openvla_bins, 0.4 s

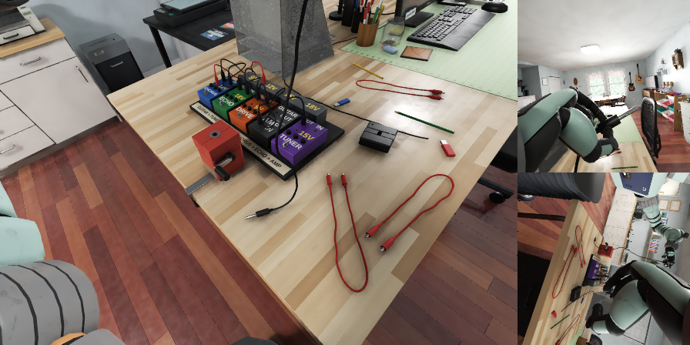R 498 71 152, 20 -17 97, -98 -6 19, 14, tips 14 21 90, 14 58 92, 5 37 62. L 85 -183 175, 87 28 40, -27 96 -10, 3, tips 14 -27 90, 16 -48 91, 6 -38 53. Base. Head 28 38. Camera 484, -11 -64 -76

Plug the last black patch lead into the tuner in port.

128 128 128 128 128 128 43 128 128 128 128 128 128 128 128 128 151 130 176 128 128 128 0 128 128 128 128 128 128 128 128 128 128 128 128 128 128
